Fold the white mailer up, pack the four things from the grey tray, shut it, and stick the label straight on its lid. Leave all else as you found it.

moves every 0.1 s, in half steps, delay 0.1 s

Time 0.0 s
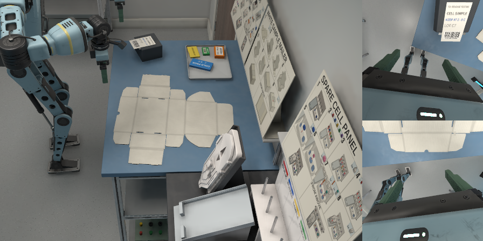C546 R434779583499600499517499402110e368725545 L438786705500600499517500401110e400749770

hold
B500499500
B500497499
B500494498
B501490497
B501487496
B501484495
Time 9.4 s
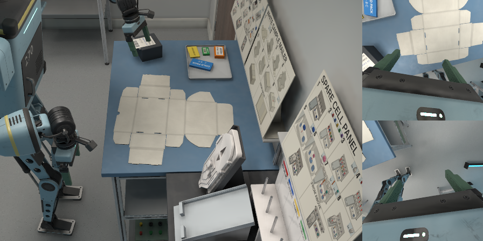C546 R423779460499600499495499400110e350724437 L468771618523597490467498406110e421715693

L458498527508474524500
L464494524507478519500
L469496521508480517500
L474498517507484514500
L481498511505488511500
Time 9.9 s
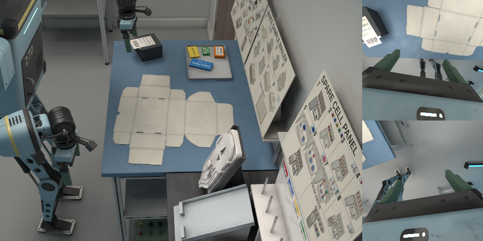C546 R423779460499600500495499400110e350725437 L458770625505600500490501401110e420714694

L486498507503492507500
L492498504502496504500
hold
hold
hold
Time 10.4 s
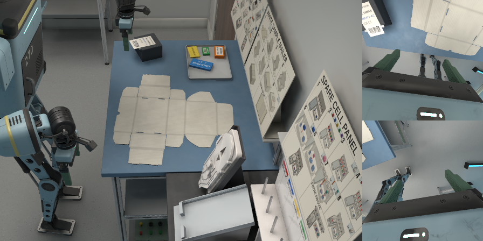C546 R423779460499600500495499400110e350725437 L455770626500600502495502400110e420713694

hold
R500502500
R501504503503502499500
R501506506504504501500
R502508508506506499500e500514500
R504510512508506498500e499532502
R503516517510508499500e499532502
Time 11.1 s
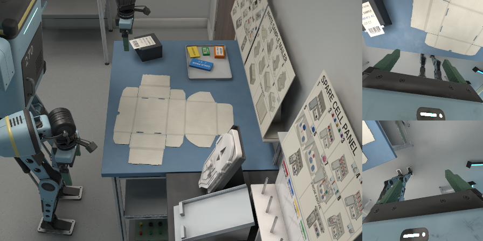C546 R424781461500600503492503400110e350728437 L455770626500600502495502400110e420713694

R507516519510508499500e503526502
R509518526513508499500e505534503
R512520532514510500500e509536504
R514520536516510501500e516534506
R517518543516508501500e519536508
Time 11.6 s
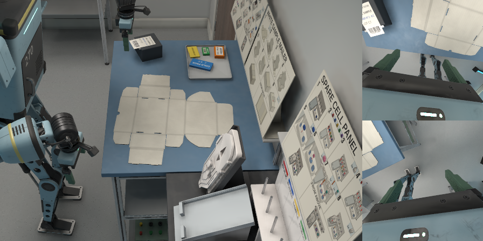C546 R426786468500599515483515402110e352737438 L455770626500600502495502400110e420713694

R522518550517506499500e522540510
R524516557517506499500e528540512
R527516564518506502500e537538513
R533510570518504502500e545534516
R534504575516500501500e550532519
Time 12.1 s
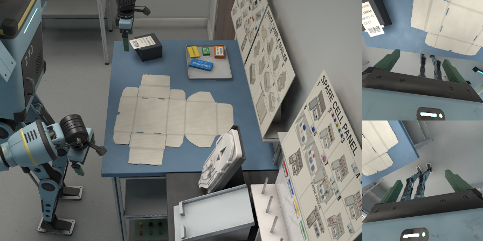C546 R432790484500595530477529407110e361747441 L455770626500600502495502400110e420713694

R534500583515498503500e555528522
R533498587514496504500e561524524
R534492590512496503500e564516526
R530488592508494503500e568508528
R527480593506492502500e571500531
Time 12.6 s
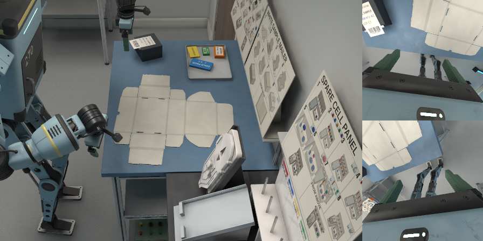C546 R441789507496591542479540411110e378753449 L456770626500600503495503400110e420713694

R525478592503492502500e572492533
R523476588501490503500e573484534
R519474583497490501500e572474536
R514478579494490501500e568470538
R512474573491490499500e565462539
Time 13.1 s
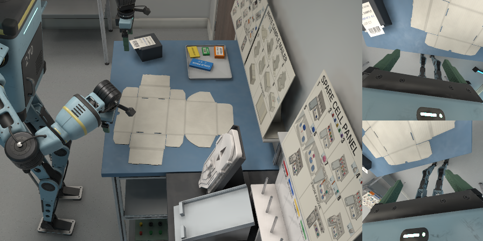C546 R447783531491591541486539409110e398748459 L455770626500600503495503400110e420713694

R507476565488492499500e560456540
R506480557486494500500e555452539
R507476550485494497500e551446539
R506482542483494496500e544446539
R506482535483496496500e538446537
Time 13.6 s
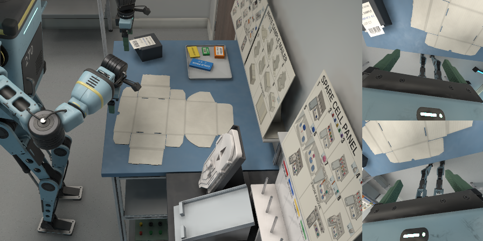C546 R449777548490595528493527404110e413734470 L455770626500600502495502400110e420713694

R506482528483498496500e532444536
R504486522482498495500e527448532
R506486516483498493500e521450531
R507488512484500494500e516454527
R504488508487502494500e512458525
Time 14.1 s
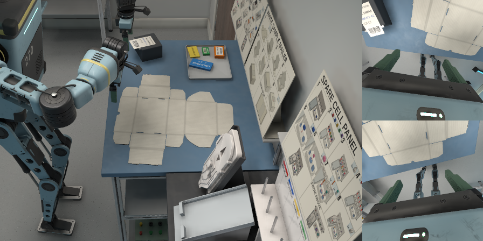C546 R451773554494599512496512401110e419720479 L455770626500600502495502400110e420713694

R504492505487502494500e510462521
R505492503489500495500e507468519
R506492502491500496500e506474516
R504494501492502497500e502480511
R502498501
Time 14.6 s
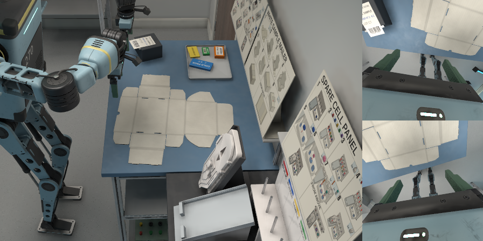C546 R452770555499600501495501400110e421712484 L455770626500600502495502400110e420713694

R500496500498500499500
hold
hold
hold
R502504501 L500504500
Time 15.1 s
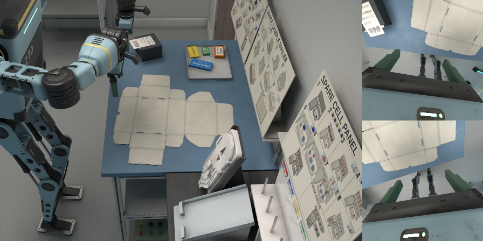C546 R452770555500600500495500400110e421712484 L455770626500600502495502400110e420713694

R502516501e509532497 L500516500499500502500e509528504
R500534500501500503500e522564493 L500534500501500503500e520562506
R498548499499500504500e529588488 L500548500501500503500e528586509
R503546499e528590490 L502546501499500502500e525588509
R500552500e524592492 L499552502500500500500e522590507
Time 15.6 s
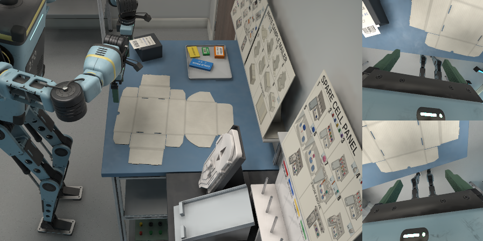C546 R452780555497600500495500400110e427729483 L456780626497600502495502400110e425730696

R497548501e521584494 L499548502e519582503
R500540500e519572496 L500542500e518572502
R503536499e518566498 L501536498e516566501
R500540500e516570498 L500540500e514568500
R500538500e514566500 L500538500e513566499
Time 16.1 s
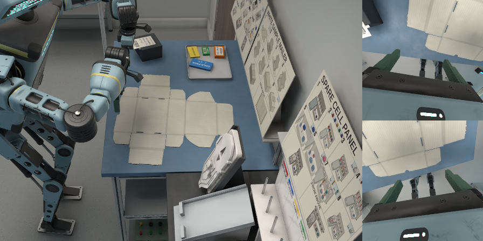C546 R452793555498600500495500400110e432750482 L455792626498600502495502400110e429751697

R500538500e513564502 L498538499e511564498
R500536500e511560502 L501536498501500498500e511560498
R499536502499500497500e511558502 L500536500e509558497
R500538500e508560503 L500538500e508560498
R500536500e508558503 L500536500e507558497
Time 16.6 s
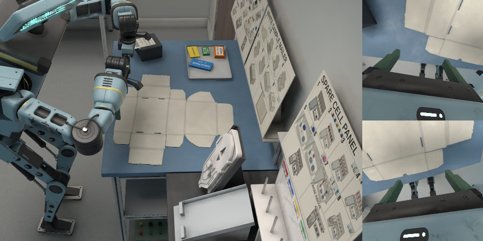C546 R452803555499600500495500400110e435767482 L455803626499600503495503400110e432767696

R500534500e507554504 L500534500498500499500e507556497
R500532500e508556506 L500532500e507556497
R500526500501500498500e507556507 L500526500501500498500e509554494
R502516501e506542506 L500516500501500498500e508540491
Re503520507 L500506500e503522492
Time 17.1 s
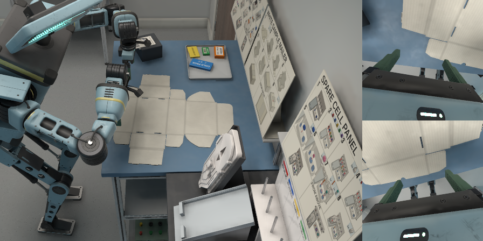C546 R452810555500600501495501400110e436781484 L455810626500600502495502400110e434781695

R500500500498500499500 L500500500
hold
hold
hold
R500516500502500501460e497496493 L502518501500500500460e496496507
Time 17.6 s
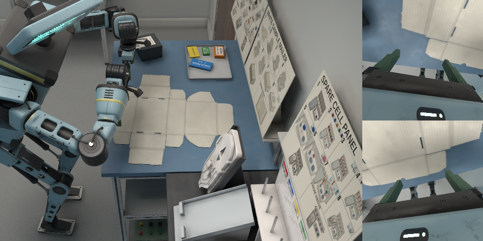C546 R452810555500600500495500400110e437781484 L455810626500600502495502400110e434782694

R501532503502500501460e496492488 L501534503500500500460e491492513
R502542501500500500460e496490488 L501544503500500500460e489492517
R502544501500500500460e497492491 L501546503500500500460e490494515
R501538503500500500460e496500495 L499540502500500500460e493500510
R501528503500500500460 L499530502500500500460
